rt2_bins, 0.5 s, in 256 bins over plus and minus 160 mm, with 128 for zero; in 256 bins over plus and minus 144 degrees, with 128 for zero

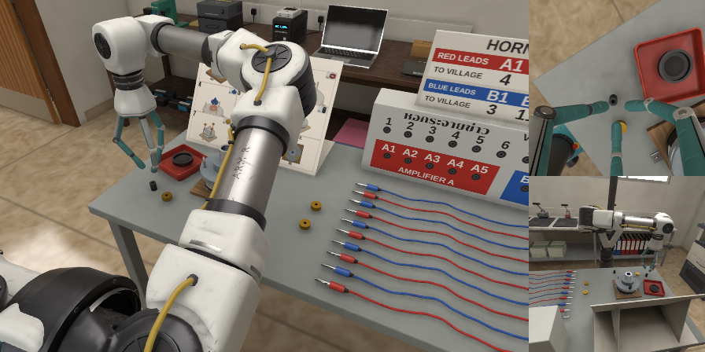R 553 146 897, 0 -1 -100, 39 -92 1, 26, tips 0 -19 200, 17 10 200, -17 9 200. Base. Camera 0 -333 1385, 75 25 -61, 32 -95 0

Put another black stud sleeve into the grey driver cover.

0 127 129 108 128 128 128 217 128 128 128 128 128 128 128 128 128 128 128 128
